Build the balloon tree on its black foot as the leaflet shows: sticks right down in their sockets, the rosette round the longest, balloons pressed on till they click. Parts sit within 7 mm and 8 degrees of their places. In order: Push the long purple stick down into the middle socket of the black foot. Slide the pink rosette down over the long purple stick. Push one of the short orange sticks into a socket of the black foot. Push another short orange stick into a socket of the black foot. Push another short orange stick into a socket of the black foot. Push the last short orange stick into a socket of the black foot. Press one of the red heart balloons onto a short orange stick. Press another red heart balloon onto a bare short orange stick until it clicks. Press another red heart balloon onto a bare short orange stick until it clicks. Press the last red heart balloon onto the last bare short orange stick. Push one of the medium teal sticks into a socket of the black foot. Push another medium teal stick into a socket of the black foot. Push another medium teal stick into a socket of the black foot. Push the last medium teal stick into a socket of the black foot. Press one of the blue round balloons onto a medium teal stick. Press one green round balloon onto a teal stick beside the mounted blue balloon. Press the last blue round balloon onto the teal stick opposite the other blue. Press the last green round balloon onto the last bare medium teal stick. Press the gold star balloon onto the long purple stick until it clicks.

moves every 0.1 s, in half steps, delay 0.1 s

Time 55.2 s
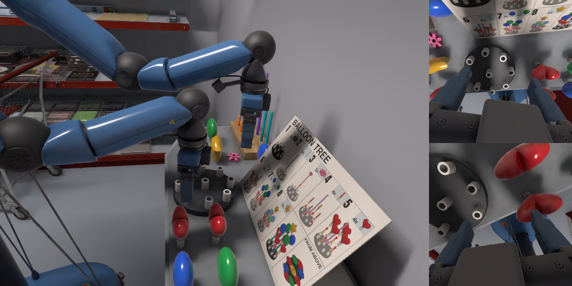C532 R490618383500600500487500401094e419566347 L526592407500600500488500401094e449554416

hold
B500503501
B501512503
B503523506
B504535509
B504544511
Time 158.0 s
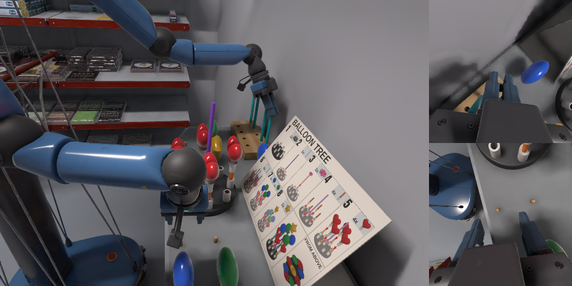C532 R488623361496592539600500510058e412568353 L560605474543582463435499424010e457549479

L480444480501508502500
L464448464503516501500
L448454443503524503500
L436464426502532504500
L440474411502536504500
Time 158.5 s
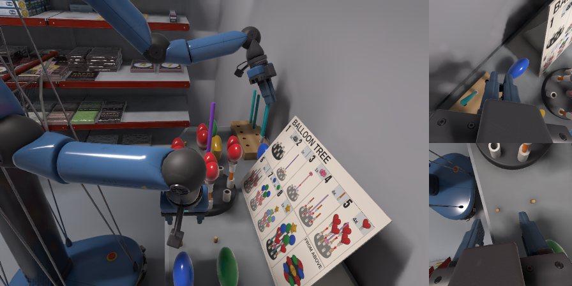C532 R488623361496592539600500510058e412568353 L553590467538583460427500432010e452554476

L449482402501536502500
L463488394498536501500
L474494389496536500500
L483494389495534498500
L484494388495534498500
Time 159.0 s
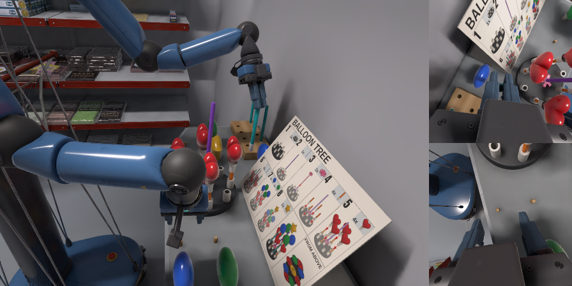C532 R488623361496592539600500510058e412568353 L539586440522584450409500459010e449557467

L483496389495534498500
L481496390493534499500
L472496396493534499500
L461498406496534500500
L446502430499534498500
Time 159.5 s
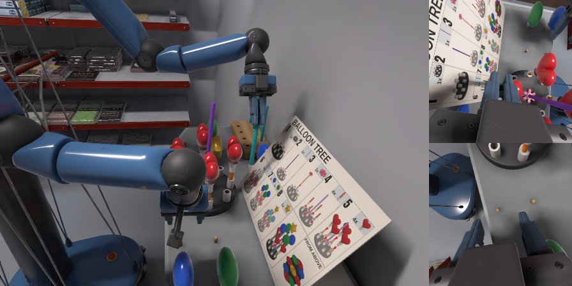C532 R488623361496592539600500510058e412568353 L533585411505581441400500491010e452554457

L435506455500530500500
L437520482503524501500
L449532503504520500500
L470540511
L488542508502504499500
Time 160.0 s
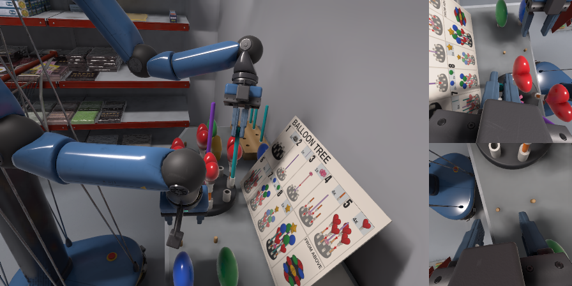C532 R488623361496592539600500510058e412568353 L518589400490581443401500516010e447557453

L497528503
hold
hold
hold
hold
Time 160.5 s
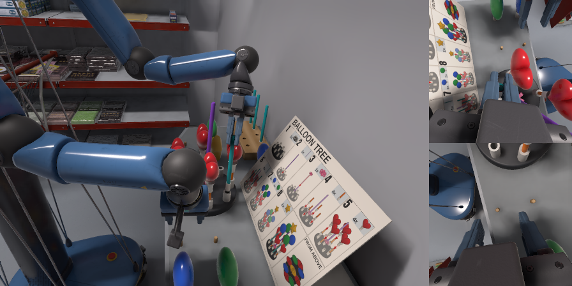C532 R488623361496592539600500510058e412568353 L516595402490582444402500518010e445559453

L501500502
L500504500
L500508500
L498510501
L498508501
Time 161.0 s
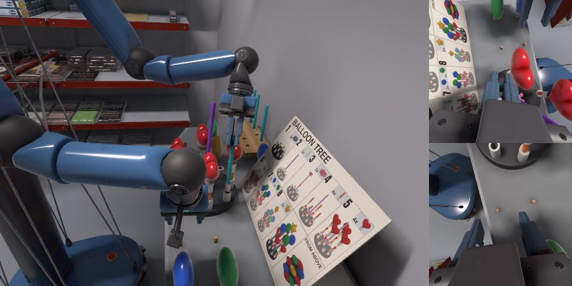C532 R488623361496592539600500510058e412568353 L516596402490582444402500518010e445559453

L498508501
L500510500
L500510500
L500510500
L500510500
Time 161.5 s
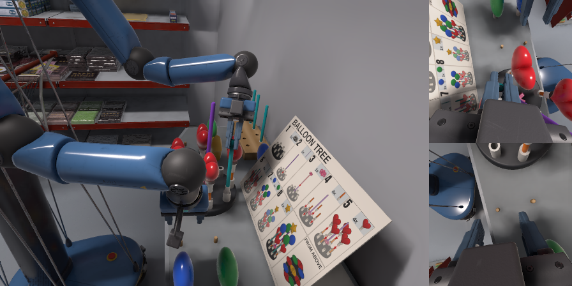C532 R488623361496592539600500510058e412568353 L516599402490582444402500518010e445559453

L500508500
L500508500
L500510500
L500510500
L500510500
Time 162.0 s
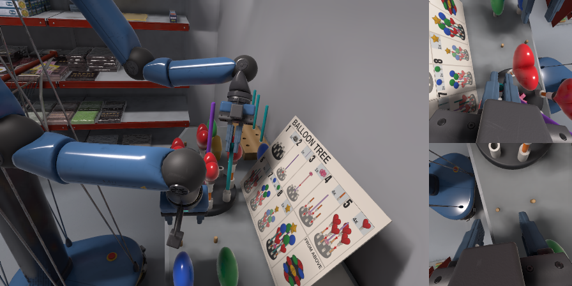C532 R488623361496592539600500510058e412568353 L516601402490582444402500518010e445559453

L499508498
L499508498
L500510500
hold
hold
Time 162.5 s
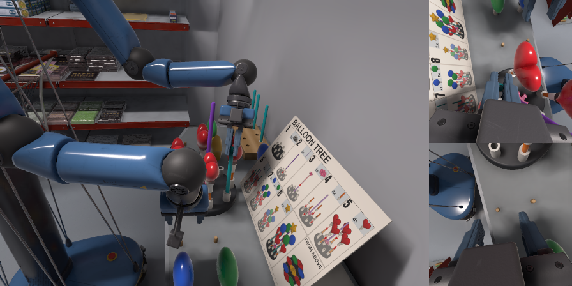C532 R488623361496592539600500510058e412568353 L516605401490582444402500518010e445559453

hold
L500500500500500500520
hold
hold
hold
hold
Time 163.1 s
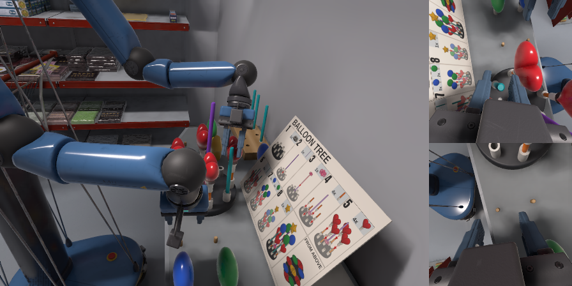C532 R488623361496592539600500510058e412568353 L516605401490582444402500518030e445559453

L500498500
L500490500
L500474500
L501462502
L502460505
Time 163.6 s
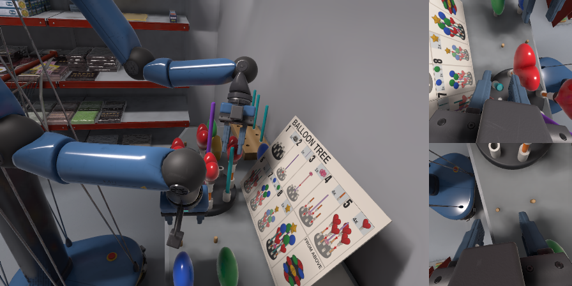C532 R488623361496592539600500510058e412568353 L516601401490582444402500518030e445559453

L508462514500496500500
L514470522500492500500
L515480533501488502500
L516486545500484500500
L517492562500478500500
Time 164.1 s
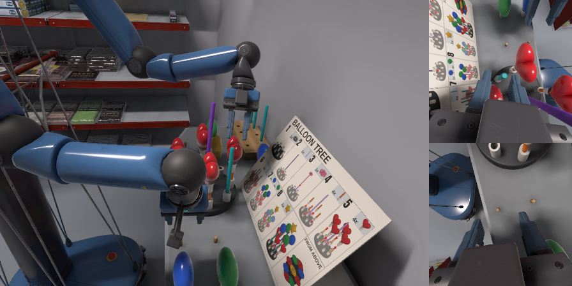C532 R488623361496592539600500510058e412568353 L520593407494582443401500511030e446558455

L519496581498472501500
L520500596500466500500
L519504604500462500500
L518506608500462500500
L518506608500462500500
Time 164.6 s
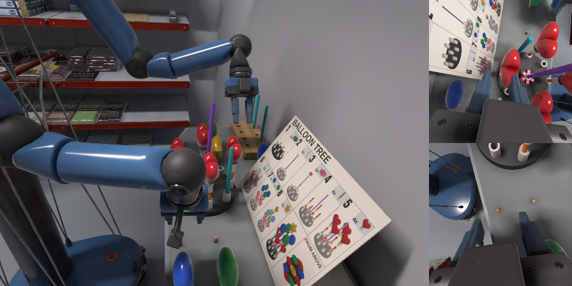C532 R488623361496592539600500510058e412568353 L526593432511582443402500481030e442562464

L518504608500462500500
L518506608500462500500
L518506608502462499500
L518506608503462501500
L517506609500462500500
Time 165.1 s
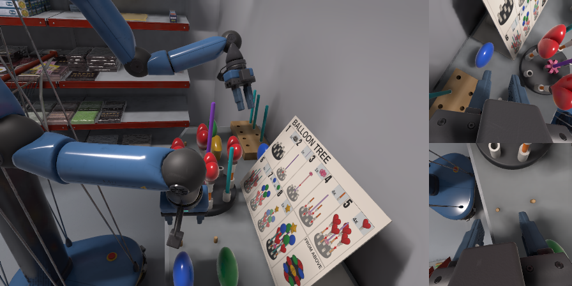C532 R488623361496592539600500510058e412568353 L532595462530582451415500447030e438564474

L517504611500462500500
L517504611502462499500
L517504611502462499500
L517506609500462500500
L517506609500462500500
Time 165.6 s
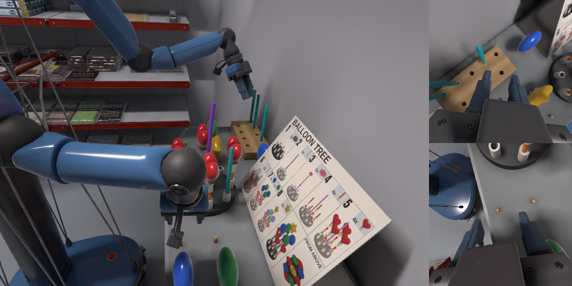C532 R488623361496592539600500510058e412568353 L538596492545582465439499420030e438563483

L517506609503462501500
L517508609503462501500
L517508600500466500500
L515508586500472500500
L514512564502478499500
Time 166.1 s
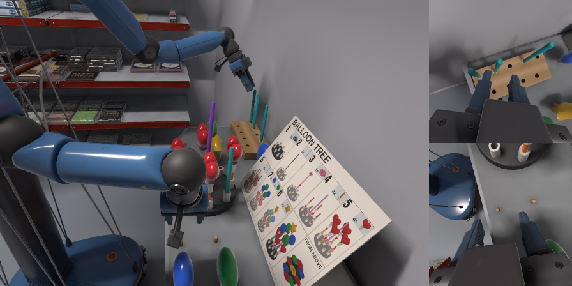C532 R488623361496592539600500510058e412568353 L543598521554582482469499405030e441558492

L515516544502482499500
L518520529500488500500
L522526514500494500500
L522532505502496499500
L522532499
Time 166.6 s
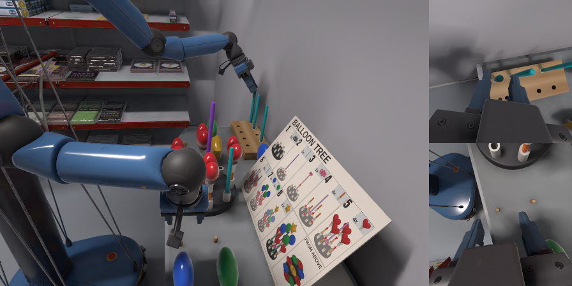C532 R488623361496592539600500510058e412568353 L549604530556582489481499402030e446552497

L517522499
hold
hold
hold
hold
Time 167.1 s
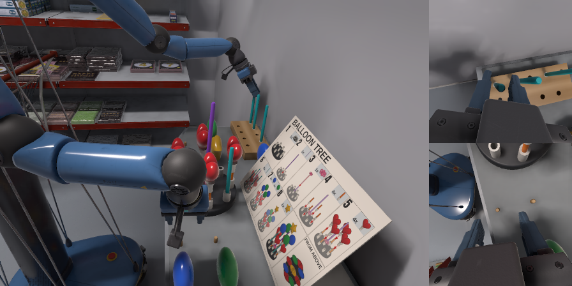C532 R488623361496592539600500510058e412568353 L552608530556582490482500402030e449550497

L499500498500500500470
hold
L500500500
hold
hold
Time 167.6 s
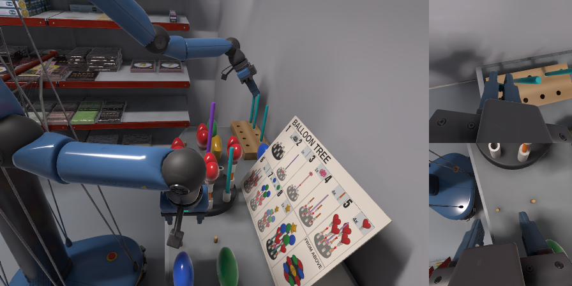C532 R488623361496592539600500510058e412568353 L551609530556582490482500402012e449550497

hold
L500488500
L500470500
L499454498
L497446497
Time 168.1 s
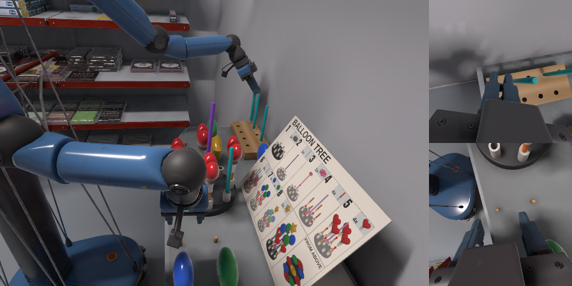C532 R488623361496592539600500510058e412568353 L552604530556582490482500402010e449550497

L489446485500496500500
L474450463500490500500
L462458440500486500500
L450468424500482500500
L441478413500480500500
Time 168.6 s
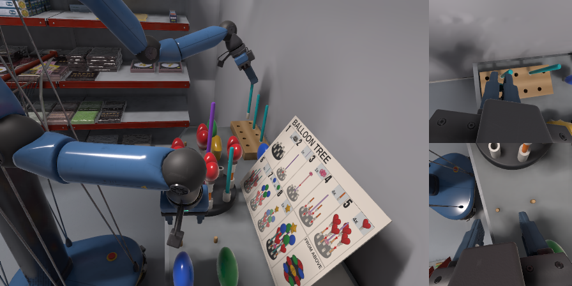C532 R488623361496592539600500510058e412568353 L546592523557582494488500401010e443558491

L439484409500478500500
L440486411498478501500
L440486411498478501500
L438486412500478500500
L438488412500478500500
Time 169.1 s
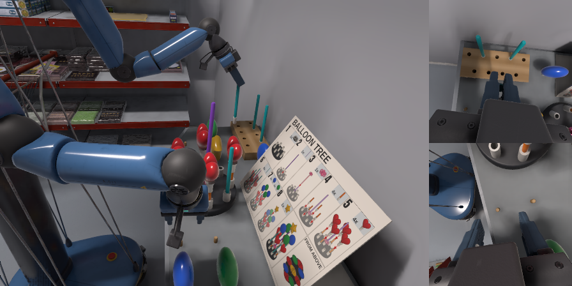C532 R488623361496592539600500510058e412568353 L527586497557582507511500401010e425570475

L436488413500478500500
L432490414498478501500
L428494419498478501500
L424496420499478503500
L424500420499478503500
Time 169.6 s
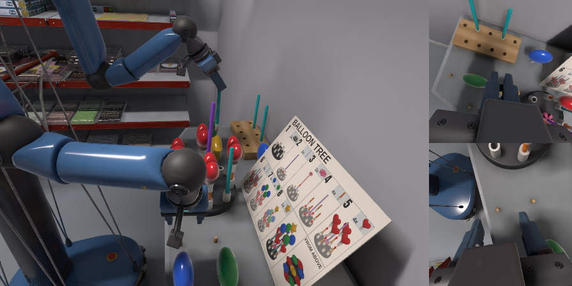C532 R488623361496592539600500510058e412568353 L508583474555582518532500405010e409575466

L425502418499478503500
L431504415499478503500
L435504411499478503500
L448508405499478503500
L467510399500478500500
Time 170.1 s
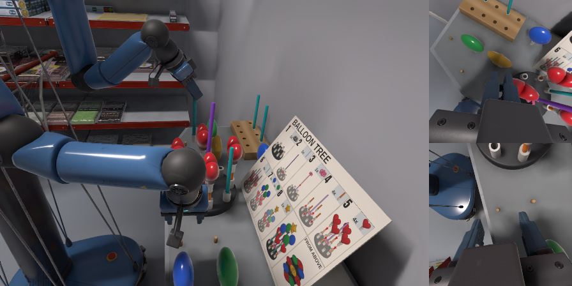C532 R488623361496592539600500510058e412568353 L488583452548583529551500414010e398576464

L485518404500480500500
L495530417500484500500
L499540441502490499500
L500544471500496500500
L499536492
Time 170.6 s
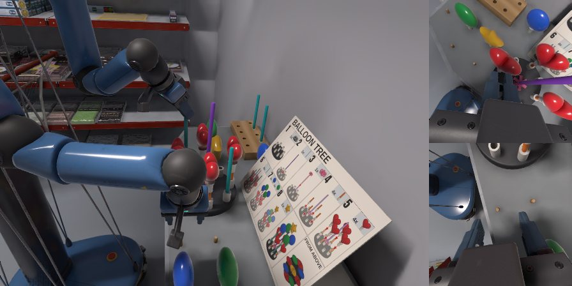C532 R488623361496592539600500510058e412568353 L484591431544582537563501423010e403575457

L497518499
hold
L500500500
hold
L502502499
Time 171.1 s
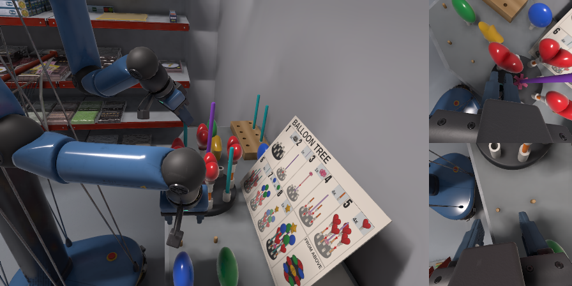C532 R488623361496592539600500510058e412568353 L484594431544582536563500423010e402576458

L502506499
L502508499
L500508500
L498510501
L499510498
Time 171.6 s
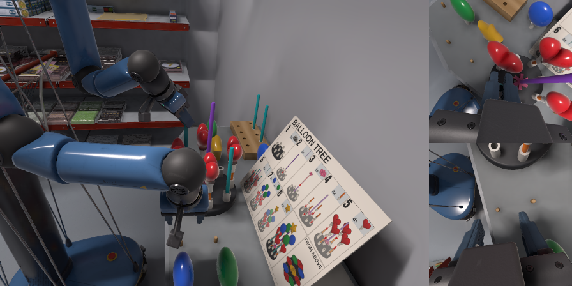C532 R488623361496592539600500510058e412568353 L485596431544582536563500423010e402576458

L499510498
L500508500
L500510500499500498500
L500510500
L500508500
